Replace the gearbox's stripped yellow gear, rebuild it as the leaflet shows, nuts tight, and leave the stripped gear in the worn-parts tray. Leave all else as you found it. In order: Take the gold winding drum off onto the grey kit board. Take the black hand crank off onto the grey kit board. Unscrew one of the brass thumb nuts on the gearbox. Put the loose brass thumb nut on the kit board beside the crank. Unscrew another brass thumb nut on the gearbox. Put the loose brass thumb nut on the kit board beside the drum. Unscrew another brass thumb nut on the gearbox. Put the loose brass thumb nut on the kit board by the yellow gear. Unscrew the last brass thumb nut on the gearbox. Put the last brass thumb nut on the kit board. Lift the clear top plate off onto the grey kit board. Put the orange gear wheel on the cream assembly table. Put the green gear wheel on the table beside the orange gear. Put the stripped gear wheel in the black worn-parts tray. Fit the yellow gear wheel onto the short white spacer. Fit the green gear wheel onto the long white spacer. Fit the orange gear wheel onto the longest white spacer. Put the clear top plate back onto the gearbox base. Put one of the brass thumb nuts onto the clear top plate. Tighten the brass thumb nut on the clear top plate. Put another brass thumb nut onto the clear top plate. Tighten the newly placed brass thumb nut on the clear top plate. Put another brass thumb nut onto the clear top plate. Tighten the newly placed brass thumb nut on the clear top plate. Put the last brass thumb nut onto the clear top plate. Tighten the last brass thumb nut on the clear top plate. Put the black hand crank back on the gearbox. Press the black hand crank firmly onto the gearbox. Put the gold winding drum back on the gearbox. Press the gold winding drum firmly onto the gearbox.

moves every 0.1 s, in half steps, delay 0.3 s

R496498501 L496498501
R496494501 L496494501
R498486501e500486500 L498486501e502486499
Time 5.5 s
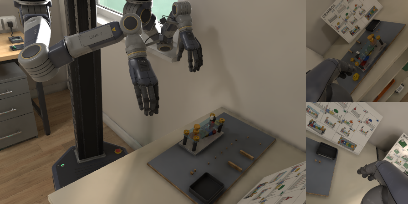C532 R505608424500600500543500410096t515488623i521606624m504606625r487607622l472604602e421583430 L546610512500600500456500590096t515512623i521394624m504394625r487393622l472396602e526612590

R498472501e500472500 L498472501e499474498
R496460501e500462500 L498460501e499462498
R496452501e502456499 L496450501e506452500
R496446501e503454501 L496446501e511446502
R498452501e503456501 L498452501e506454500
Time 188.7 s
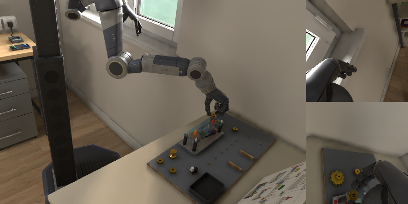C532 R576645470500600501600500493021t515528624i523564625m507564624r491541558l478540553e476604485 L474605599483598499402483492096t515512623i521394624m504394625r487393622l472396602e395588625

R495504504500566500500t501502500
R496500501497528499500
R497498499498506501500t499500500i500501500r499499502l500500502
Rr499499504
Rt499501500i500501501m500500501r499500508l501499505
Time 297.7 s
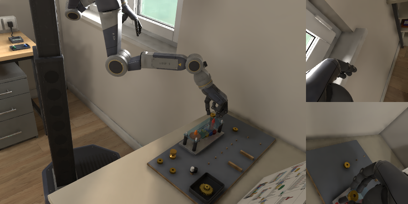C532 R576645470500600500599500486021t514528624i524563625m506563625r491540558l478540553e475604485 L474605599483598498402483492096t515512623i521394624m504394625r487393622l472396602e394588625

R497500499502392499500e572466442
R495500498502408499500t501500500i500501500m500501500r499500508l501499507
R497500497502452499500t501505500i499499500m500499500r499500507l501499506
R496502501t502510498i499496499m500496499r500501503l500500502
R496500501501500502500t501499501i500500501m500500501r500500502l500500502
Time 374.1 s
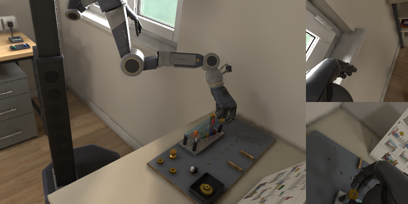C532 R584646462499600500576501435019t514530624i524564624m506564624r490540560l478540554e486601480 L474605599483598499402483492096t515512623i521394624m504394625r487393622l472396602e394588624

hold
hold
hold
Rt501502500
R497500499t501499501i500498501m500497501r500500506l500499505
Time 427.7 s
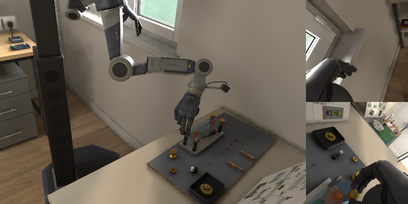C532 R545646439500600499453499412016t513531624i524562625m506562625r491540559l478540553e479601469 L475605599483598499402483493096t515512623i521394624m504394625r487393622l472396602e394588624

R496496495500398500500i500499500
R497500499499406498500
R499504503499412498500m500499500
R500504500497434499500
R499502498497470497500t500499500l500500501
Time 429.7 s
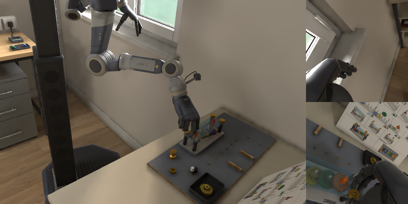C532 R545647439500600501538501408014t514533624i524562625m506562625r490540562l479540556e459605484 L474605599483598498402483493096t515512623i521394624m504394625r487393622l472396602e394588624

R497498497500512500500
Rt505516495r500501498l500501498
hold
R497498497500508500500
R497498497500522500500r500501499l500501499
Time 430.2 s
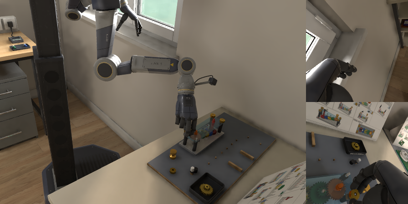C532 R545647439500600500505500400013t512533624i524561625m505562625r490540558l479540553e465605476 L474605599483598498402483492096t515512623i521394624m504394625r487393622l472396602e394588624

R497498499500532500500
R497498499500536500500
R497498499500530500500t505516495r500501499
R497498499500516500500
hold
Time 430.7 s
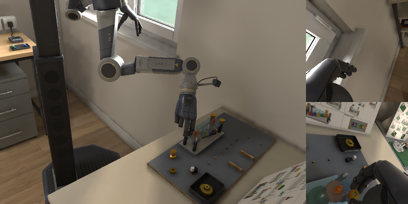C532 R545647439500600500484500401013t513533624i524561625m506561624r490542557l478541551e471603472 L474605599483598499402483493096t515512623i521394624m504394625r487393622l472396602e394588624

hold
R497498499500516500500
R497498499500532500500
R497498499500536500500
R497498499500534500500
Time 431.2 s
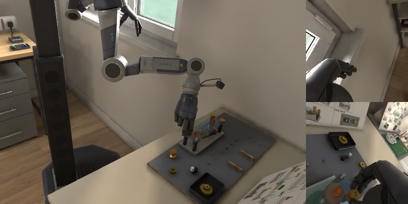C532 R545647439500600500473500404013t513533624i524561625m506561624r490542556l478542551e474603471 L474605599483598499402483493096t515512623i521394624m504394625r487393622l472396602e394588624

R497498499500520500500t507516495i498493498r499501499
hold
R497498499502502499500
hold
hold
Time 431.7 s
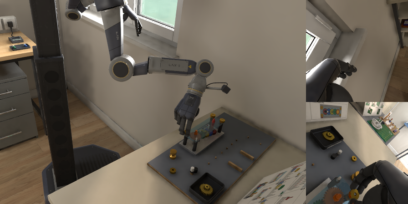C532 R545647439500600499452499412013t511533624i524561625m505561624r490543556l478542551e480601469 L474605599483598499402483493096t515512623i521394624m504394625r487393622l472396602e394588624

Rt507512496i499495498m500495498
Rt502504499i500498499m500498499
Rt500499500i500501500m500501500
Rt500498500i500502500m500502500
Rt500497500i500504500m500503500
Rm500503500
Ri500502500m500501500
Rt502498500m500501500r500499502l500499502
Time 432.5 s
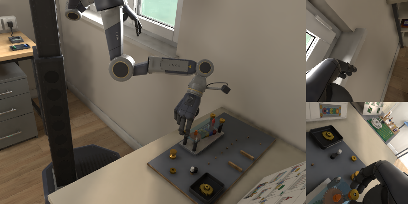C532 R545647439500600500451500413018t511530624i524563625m505563624r489543556l478542551e480601469 L474605599483598499402483493096t515512623i521394624m504394625r487393622l472396602e394588624

R497496499t503499500r500498506l500499503
R497484499i500501501m501501501r500499504
R497472497500496500500t502498501i500502501m501502501r501497504l501499505
R491466480500480500500t501498500r501498504
R481468460500462500500t501499500e456510497
R474480439500450500500m500501500r500500502l500500502
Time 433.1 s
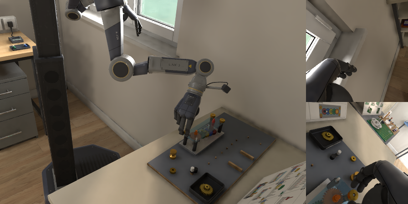C532 R545644439500600500452500412023t514528624i524566625m506566625r490541560l478541554e480601468 L474605599483598499402483493096t515512623i521394624m504394625r487393622l472396602e394588624

R466494425500442500500r500500502
R464500419500434500500
R466500419499428498500r500501502l501499501
R467510422499426498500e472508551
R469524426497426499500e488504536
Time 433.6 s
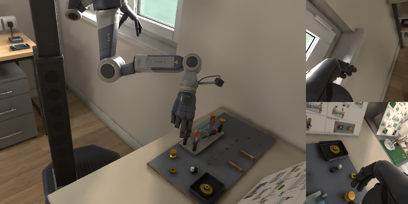C532 R539639424500600501493501400026t515526624i524567626m506567625r491539565l478540559e465604473 L474605599483598499402483493096t515512623i521394624m504394625r487393622l472396602e395588624

R476550445497428499500e496502523
R483568466499434498500e502500512
R493566486499440498500e508500504
R498552494499448498500e509500495
R500534500499466498500e506500493
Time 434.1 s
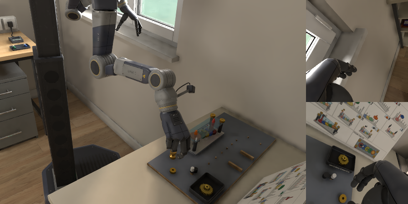C532 R531647406499600501559501419026t515526624i524567626m506567625r491540566l479539560e462605481 L474605599483598498402483493096t515512623i521394624m504394625r487393622l472396602e395588624

R498516501499484498500e504500499
R498506501
hold
hold
R500512500
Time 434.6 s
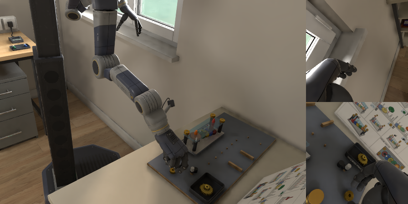C532 R531657404500600500582500443026t515526624i524567626m506567625r491540566l479539560e463605480 L474605599483598499402483493096t515512623i521394624m504394625r487393622l472396602e395588624

R500524500
R500522500
R500514500t500503500i500495500m500496500
Rt500504500i500494500m500495500
Rt500504500i500494500m500495500
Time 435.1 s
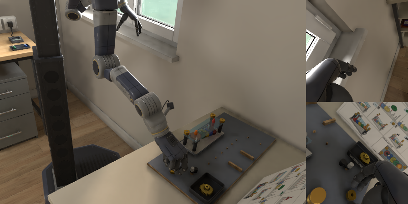C532 R531661404500600500582500443026t515526624i524567626m506567625r491540566l479539560e463605480 L474605599483598499402483493096t515512623i521394624m504394625r487393622l472396602e395588624

Rt500504500i499494500m500495500
Rt500501500i499494500m500495500
Ri499498499m500499499
Rt501507498i499497498m500498498r499500499l500500499
Rt502514496i499495497m500496497r500500497l500500497
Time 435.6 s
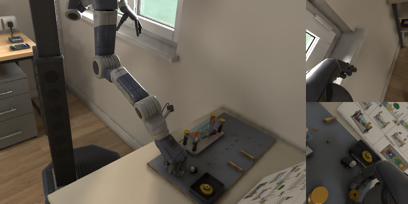C532 R531662404500600500582500443016t515530624i524560626m506562626r491540566l479539560e463605479 L474605599483598499402483493096t515512623i521394624m504394625r487393622l472396602e395588624

R497498499t502516496i499493498m500495498
R497484499500498500500t501514496r500500497
R498466501500494500500m499494498r500500497l501501497
R501444502500476500500i499492497
R504426505500454500500r500500497
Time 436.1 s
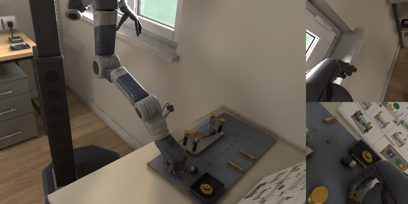C532 R531662404500600500582500443014t515531624i524560626m507561625r491540564l479539557e463605479 L474605599483598499402483493096t515512623i521394624m504394625r487393622l472396602e395588624

R516420520502440499500r500500497l500500498
R532426540502434499500
R547448559500430500500i498493498r500501497l500500498
R559474574500428500500
R562492577502430499500
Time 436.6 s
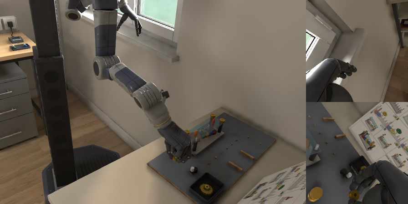C532 R534644408500600500597500477014t514532624i524559625m506561625r491540559l479540553e466604472 L474605599483598499402483493096t515512623i521394624m504394625r487393622l472396602e395588624

R559498574502438499500r499501499l500501499
R545506558502450499500
R528514537502464499500
R511514517502482499500r500502499l500501499
R502510506
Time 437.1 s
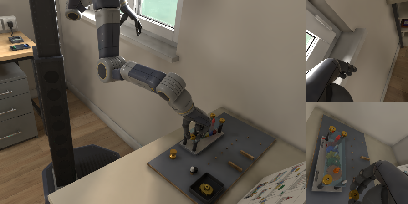C532 R550640427500600500592500539014t514532624i524560626m506561625r490541557l479540552e473601464 L474605599483598499402483493096t515512623i521394624m504394625r487393622l472396602e395588624

R498506501
hold
hold
R496502501
hold
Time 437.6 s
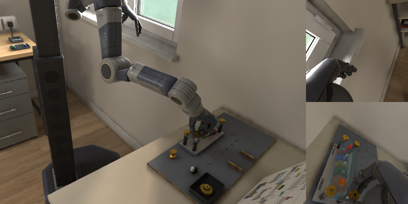C532 R553643431500600501587500550014t514532624i524560626m506561625r490543556l478542550e474600463 L474605599483598499402483493096t515512623i521394624m504394625r487393622l472396602e395588624

R498504501
R498506501
R498506501
R497506499
R497506499
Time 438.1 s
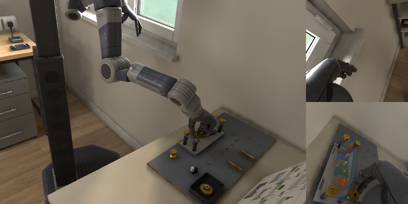C532 R553644431500600501587500550014t514532624i524560626m506561625r490543556l478542550e474601463 L474605599483598499402483493096t515512623i521394624m504394625r487393622l472396602e395588624

R498506501
R498504501
hold
hold
R498498501498546501500
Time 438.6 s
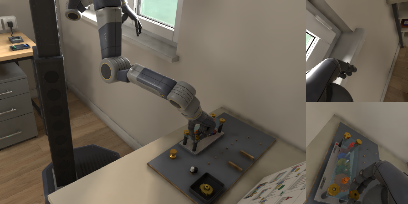C532 R553646431500600501587500549014t514532624i524560626m506561625r490543556l478542550e474601463 L474605599483598499402483493096t515512623i521394624m504394625r487393622l472396602e395588624

R498498501498592501500
R500496500500604500500
R501496502500600500500e472512570
R503496501499594498500
R502496499499588498500e491504539
R501496497497586499500
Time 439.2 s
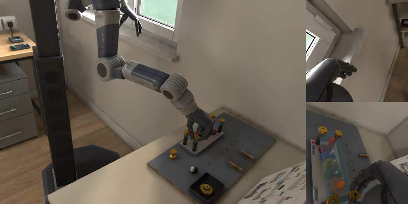C532 R553646431499600501599501488014t514532624i524560626m506561625r490543556l478542550e467605479 L474605599483598499402483492096t515512623i521394624m504394625r487393622l472396602e395588624

R501496497498584501500
R501496497500584500500t504512497e529496504
R500498500497562499500t502506499i499497499m500497499
R499500503498526501500t499500500i500501500m500501500
R498500501500482500500t500499500i500502500m500502500
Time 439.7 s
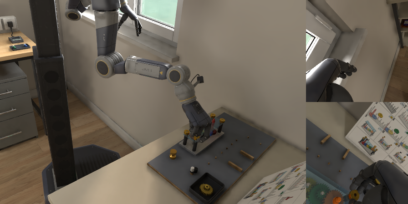C532 R553646431500600501558501419014t513531624i524559626m506561625r490543556l478542550e468605485 L474605599483598499402483493096t515512623i521394624m504394625r487393622l472396602e395588624

R497498499500442500500t500497500i500503500m500503500
R498496494500422500500t500497500i500504500m500504500
R498496494500416500500m500503500e489502487
R501496497500414500500e499500473
R500498500502410499500t501500500i500503500r500498502l500499502e509496461
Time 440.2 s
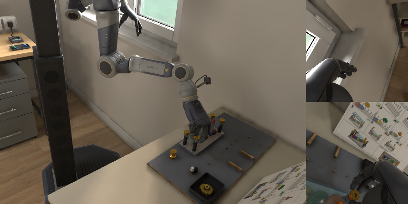C532 R553646431500600500565500424019t513528624i524562626m506564625r490543556l478542550e466605485 L474605599483598499402483493096t515512623i521394624m504394625r487393622l472396602e394588624

R498500501502404499500r500498504l500499503
R496500499500400500500t501501500l500499503
R496500501502396499500r500499504l501499504e540480424
R496500501502410499500t501501500i500499500m501499500r500499507l501499506
R497500497502452499500t501506499i499496499m501497499r500499505
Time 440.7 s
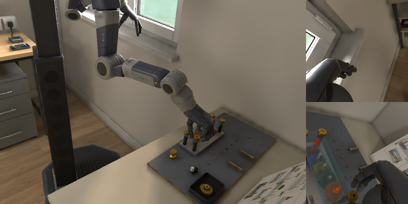C532 R553646430499600500600501500024t514527624i524566626m506566625r490541559l478541553e471604474 L474605599483598499402483493096t515512623i521394624m504394625r487393622l472396602e394588624

R498502501t502511497i499494498m500495498r500500501l500500501
Rt502515496i499493498m500493498r500500497l500500497
R497498503500518500500l501500497
R499496503500560500500i500495499m500497499r500500497l501501498
R501496502500594500500i499494499m499496499r500500497l501501498
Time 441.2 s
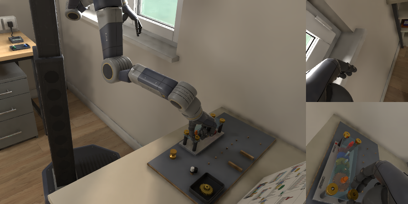C532 R553646430500600500587500549017t515531624i523563624m506562624r490540564l479540558e476601464 L474605599483598499402483493096t515512623i521394624m504394625r487393622l472396602e395588624

R501494502500604500500l500500498
R503494501499600498500t503513497r500500497l500500498
R503494501497594499500m500496498l500500498e482506549
R504494499497590499500t504514496r500501498l500501498
R504496499499588498500e508500521
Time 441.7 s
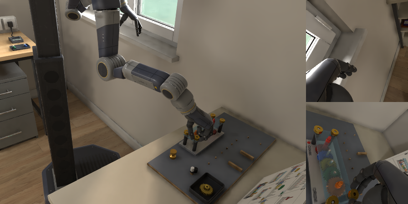C532 R553646430499600501598501483015t514532624i523562625m506561624r490540560l479540554e466605480 L474605599483598499402483493096t515512623i521394624m504394625r487393622l472396602e395588624

R501494497499588498500t504512497m500497499l500501499
R502496499497580499500t502508498i500497499m500498499
R502498499497548499500t500502500i500499500m500499500
R500498500497508499500t500499500i500501500m500501500l500499501
R499498498500464500500t501498500i500502500m500502500
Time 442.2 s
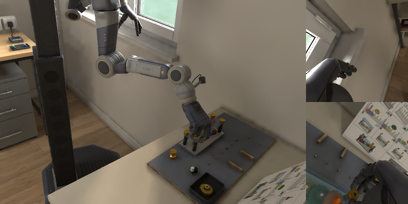C532 R553646430500600501553501415015t514532624i523561625m506561624r491541557l478541552e469605485 L474605599483598499402483493096t515512623i521394624m504394625r487393622l472396602e395588624

R499496498500430500500t501497500i500503500m500503500
R501494496499418498500e480502492
R501496497499414498500m500501500
R499498498500412500500e504498469
R500498500500408500500e510494452
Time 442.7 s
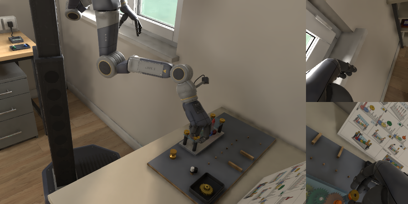C532 R553646431500600501571501430021t514528625i523564625m506564624r490541557l478540552e466605484 L474605599483598498402483492096t515512623i521394624m504394625r487393622l472396602e394588624

R495498498500404500500
R496500499502398499500
R496504501502396499500r500500502l501500501
R496502501502428499500t501500500i500501500m500501500r500499504l500500503
R496500499502472499500m500502501l500499503
